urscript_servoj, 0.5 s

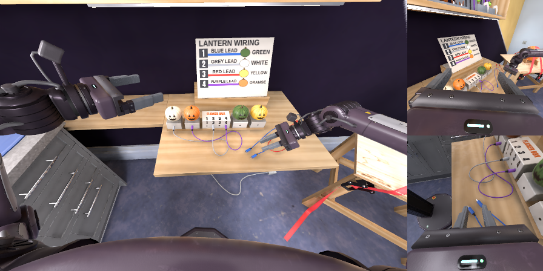R joints 95 66 -110 87 -51 46 -149, 505 -252 77, 0 74 -68, 100 0 0, 32. L joints 17 49 28 141 -71 0 -87, 452 168 378, 71 -67 -19, -69 -72 -3, 110. Torso joints 681. Base. Camera 132 3 568, 65 3 -76, 4 -100 0
servoj([1.6532, 1.1515, -1.9223, 1.5253, -0.8977, 0.7981, -2.5954]) # right
rq_move(182) # right
servoj([0.2986, 0.8625, 0.4872, 2.4637, -1.2321, -0.0033, -1.5243]) # left
rq_move(0) # left
set_torso([0.681])
set_base([0.000, 0.000, 0.0000])

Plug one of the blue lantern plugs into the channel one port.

servoj([1.6703, 1.0551, -2.0363, 1.3666, -0.9845, 0.9222, -2.8414]) # right
servoj([0.2984, 0.8624, 0.4895, 2.4651, -1.2331, -0.0019, -1.5231]) # left
set_base([0.000, 0.000, -0.0005])
